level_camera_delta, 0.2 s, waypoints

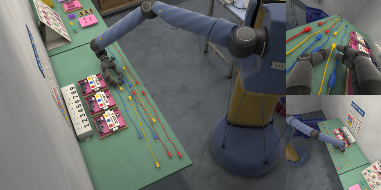R -278 1348 1201, 45 41 -79, -68 -42 -60, 14, tips 0 -19 176, 15 18 178, -15 18 178. Base. Camera 1375, -6 78 63, 100 8 0

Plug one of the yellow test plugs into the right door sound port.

R508500492500500500501t500500500i500500500m500500500 B500500500
